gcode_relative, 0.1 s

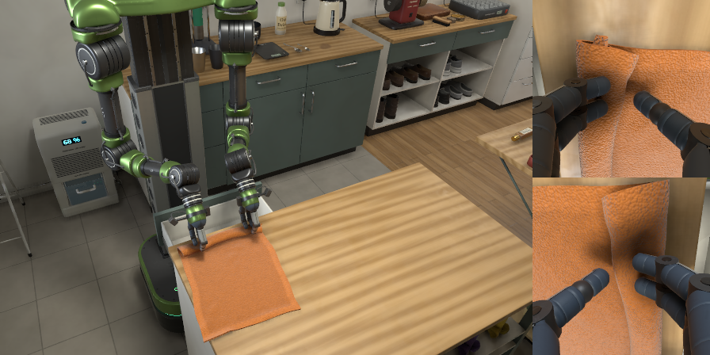R 462 -92 839, 16 0 -99, -99 1 -16, 20, tips 0 -19 145, 12 18 146, -12 19 146. L 465 92 839, 16 0 -99, 99 -1 16, 21, tips 0 20 146, 12 -18 146, -12 -19 147. Base. Camera 1425 -376 1901, -69 37 -62, 46 89 2

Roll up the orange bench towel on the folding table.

T1 G91 G1 X0.7 Y0.0 Z3.5 A0.0 B2.0 C0.0 S21.3
T1 M100 (thumb) 0.0 -1.3 -0.2
T1 M100 (index) 0.0 0.9 0.0
T2 G91 G1 X0.8 Y0.0 Z4.5 A0.0 B1.5 C0.5 S20.7
